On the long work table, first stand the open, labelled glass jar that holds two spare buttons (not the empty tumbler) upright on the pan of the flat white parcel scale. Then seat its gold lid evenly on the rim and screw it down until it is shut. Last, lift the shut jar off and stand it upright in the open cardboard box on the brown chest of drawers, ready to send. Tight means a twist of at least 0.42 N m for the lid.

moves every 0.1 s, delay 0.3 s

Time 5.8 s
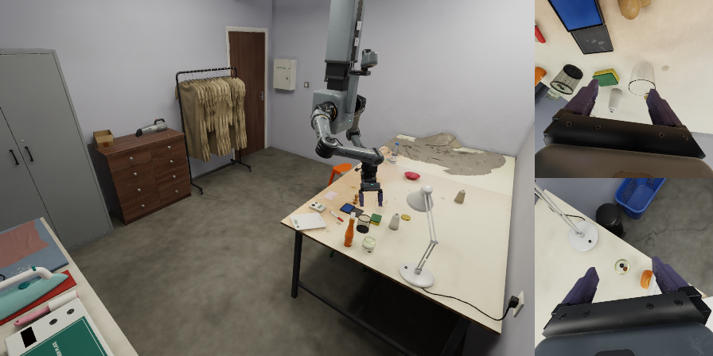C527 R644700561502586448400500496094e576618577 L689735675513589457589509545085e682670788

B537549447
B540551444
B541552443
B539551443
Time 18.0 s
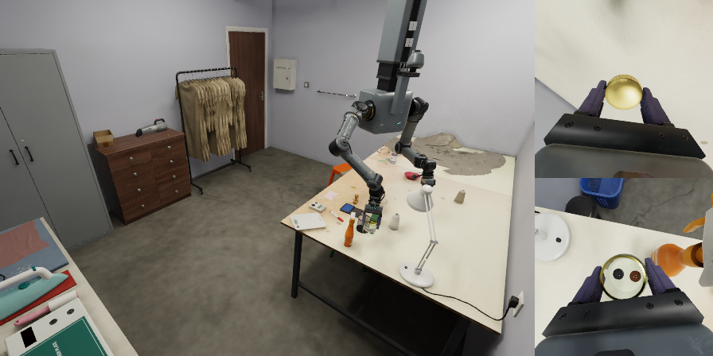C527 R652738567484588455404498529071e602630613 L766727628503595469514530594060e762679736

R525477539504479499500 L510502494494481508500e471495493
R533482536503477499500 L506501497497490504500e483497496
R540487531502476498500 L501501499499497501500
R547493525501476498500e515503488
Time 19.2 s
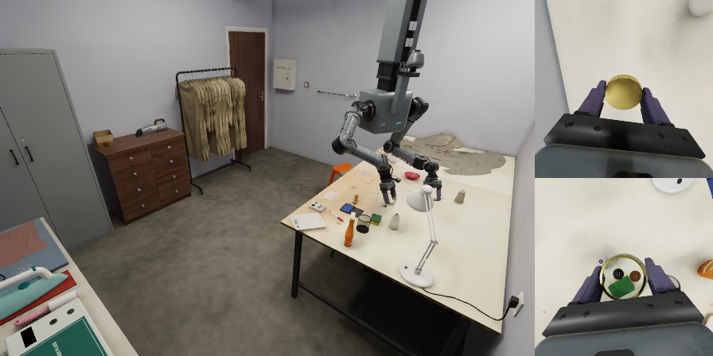C527 R698720607529590468424502435071e608627608 L774729623506589455450542576060e739677732

R522500506497491498500e515501494
R511499504498495499500
hold
hold
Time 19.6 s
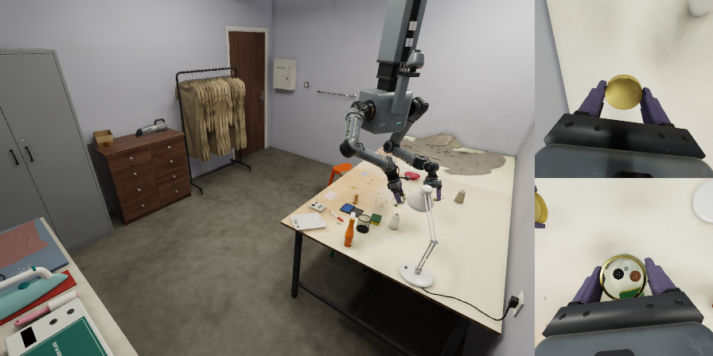C527 R715721612542587472443501418071e618630605 L774729623506589455450542576060e739677732

hold
hold
Le508501503
Le517503506
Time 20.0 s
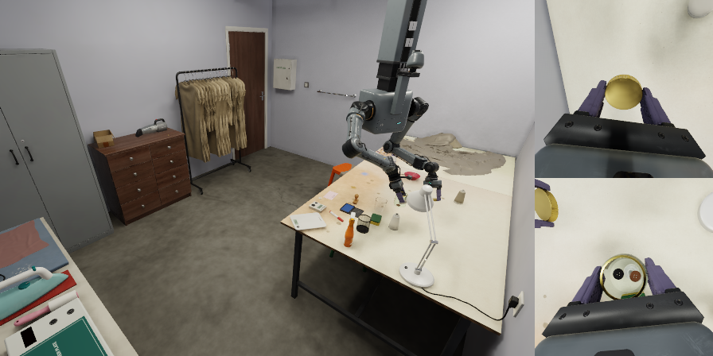C527 R718721613544586473447500415071e620630604 L774729623506589455450542576060e739677732

R501500500 Le516502506
hold
hold
hold
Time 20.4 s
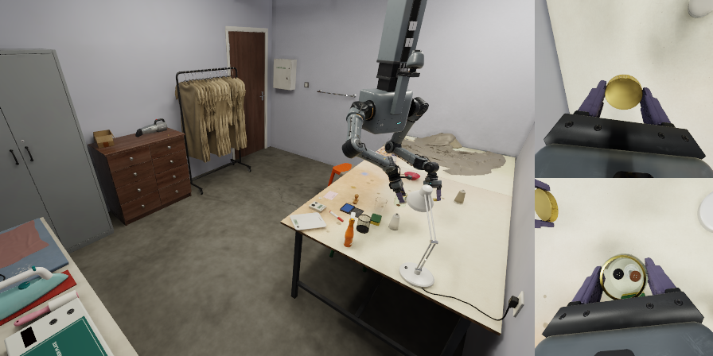C527 R718721613544586473447500415071e620630604 L774729623507589455450542576060e743678734

hold
hold
B498494495
B493482485
B487469475
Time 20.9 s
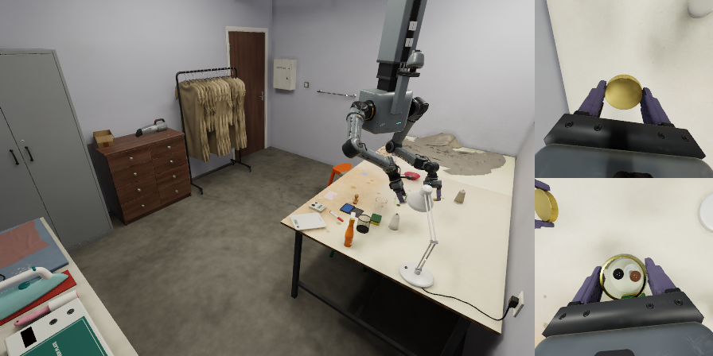C527 R718721613544586473447500415071e620630604 L774729623506589455450542576060e745678734

B483458466
B480450460
B478446457
B478446457
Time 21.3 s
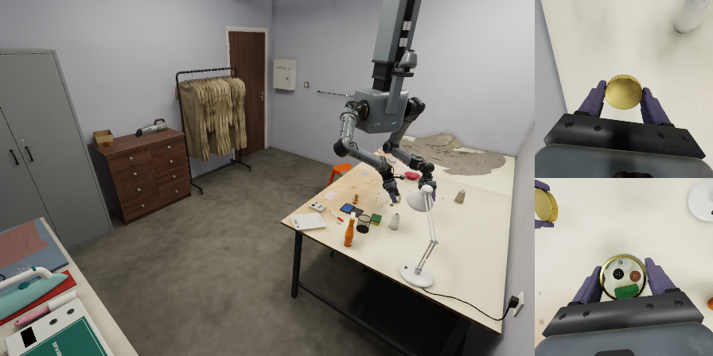C527 R703721613542586470442500418071e608630608 L759729620504589455454542578060e738678733

B480450460
B483458465
B487468473
B492480484
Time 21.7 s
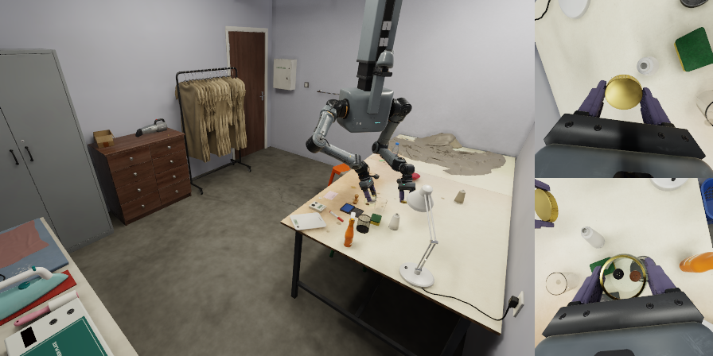C527 R665721616538586465432500427071e571630623 L721729615498589455465542584060e716678730

B497492493
B499492493
B498480485
B496464474
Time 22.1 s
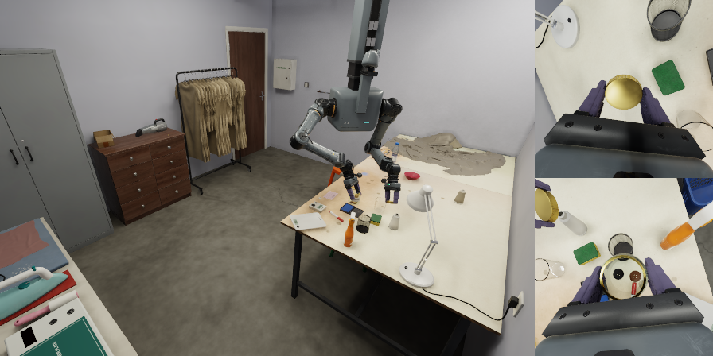C527 R644721620535586462427500432071e548630635 L701729615495589455471542586060e702678730

B494452465
B493445459
B493442456
B493443457
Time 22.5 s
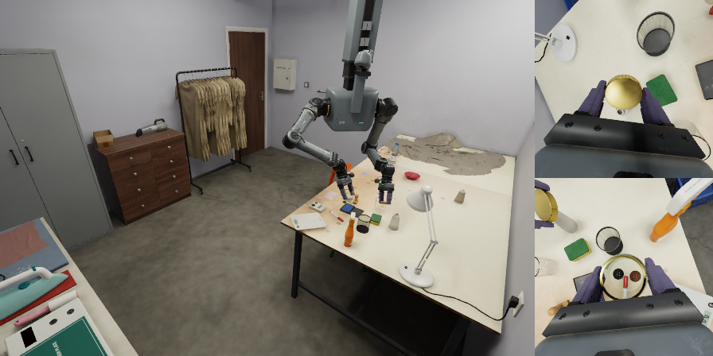C527 R629721620533586460423500436071e537630641 L685729612492589455476542588060e693678728

B493448461
B494456468
B496468476
B498482486
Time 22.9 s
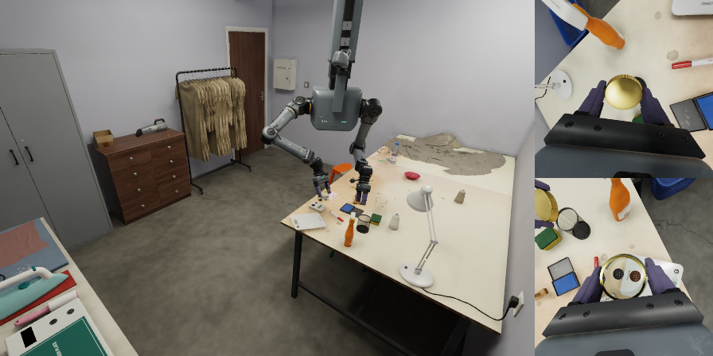C527 R590721626527586456415500447071e502630659 L645729611486589457488542590060e670678724

hold
hold
hold
hold
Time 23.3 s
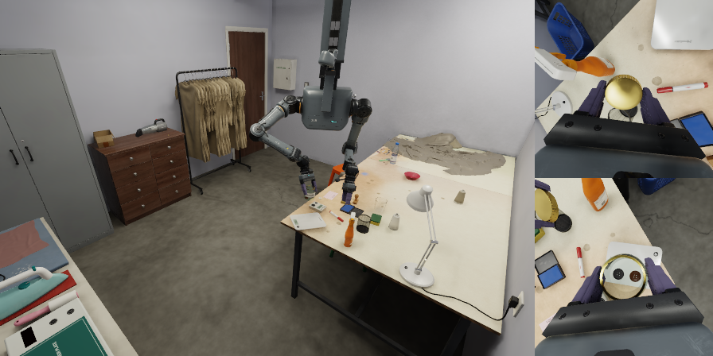C527 R572721632525586455412500452071e483630672 L626729613484589458493542591060e656678724

hold
hold
hold
hold
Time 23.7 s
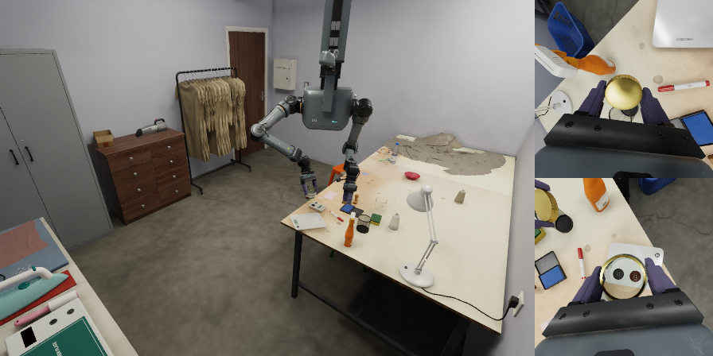C527 R574721631525586455412500452071e484630671 L627729613484589458493542591060e656678724

R501509497 L497502501501500500500
R503519494 L493503502502500499500
R505529491 L491505503503500498500
R505537489 L489506504504500498500
R505543490 L486507505505500498500
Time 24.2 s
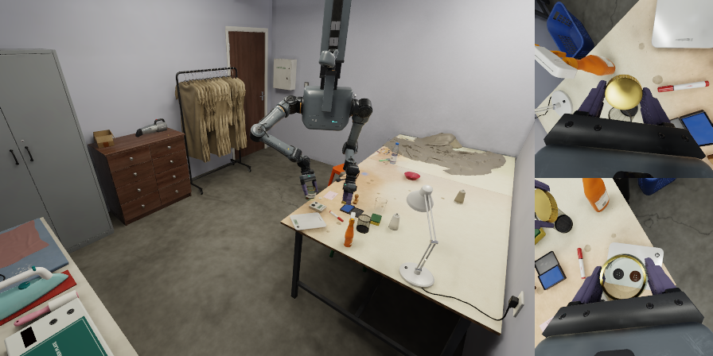C527 R574723631525586455412500452071e484631671 L627729613484589458493541591060e656678724

R505545491 L484508506506500498500
R504543493 L485507506505500498500
R502539495 L486507505505500498500
R500532498 L487506504504500499500
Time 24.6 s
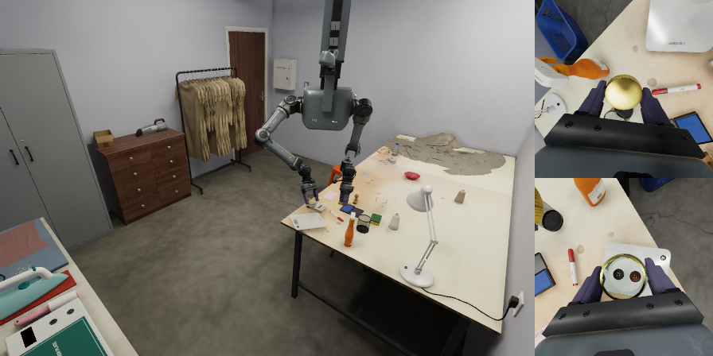C527 R576739626525586455412500452071e492639669 L622732614486592464494536593060e660679719

R499525500 L489505503504500499500
R500517500 L491504504503500499500
R500511500500500500523 L494503502502500499500
R500505500 L496502502
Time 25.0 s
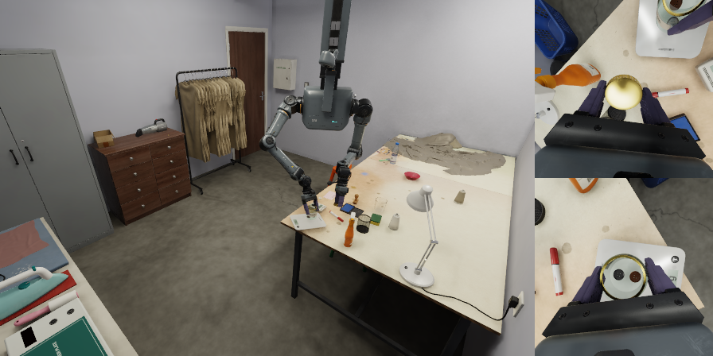C527 R578756624525586455412500452071e501647670 L615735616489595470495529595060e662680712

hold
hold
hold
hold
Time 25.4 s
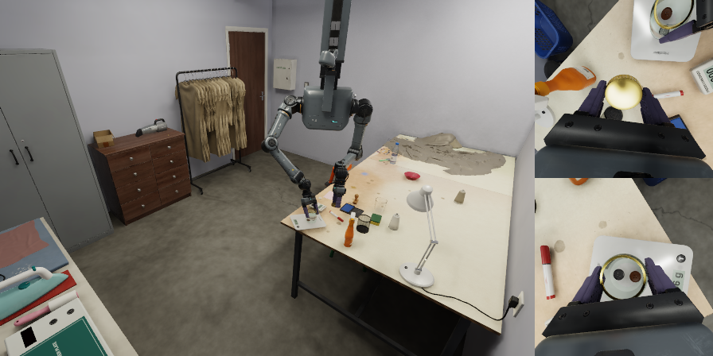C527 R578761624525586455412500452071e504650670 L612737617490596474496526596060e662681709

hold
hold
R501501499494500497500 L494500501502500499500
R502502498487499493500 L487500503503500499500
